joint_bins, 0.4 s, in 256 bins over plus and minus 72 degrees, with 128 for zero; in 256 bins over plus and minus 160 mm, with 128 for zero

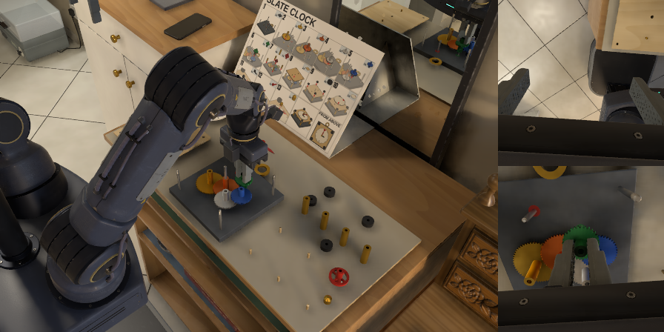R joints -8 34 5 103 -29 52 31, 456 -147 87, 0 0 -100, 1 -100 0, 13. L joints 7 -1 4 88 -20 92 -4, 364 340 338, 0 0 -100, 0 -100 0, 110. Torso joints 480. Base. Camera -46 -748 914, 46 53 -71, 76 -65 1

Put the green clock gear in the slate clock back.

128 131 127 129 127 124 129 56 128 128 128 128 128 128 128 255 128 128 128 128
